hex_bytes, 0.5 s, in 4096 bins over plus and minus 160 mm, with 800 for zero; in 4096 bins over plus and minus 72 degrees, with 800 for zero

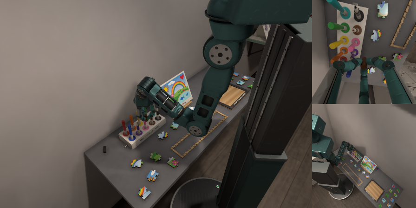R -99 695 737, 0 100 0, 44 0 -90, 11, tips 0 -14 152, 12 7 152, -11 6 151. Base. Camera 873, -4 64 77, 100 7 0

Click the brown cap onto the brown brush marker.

A775087E8800800800FFF8007CD81983481A8267CD81A826800800800
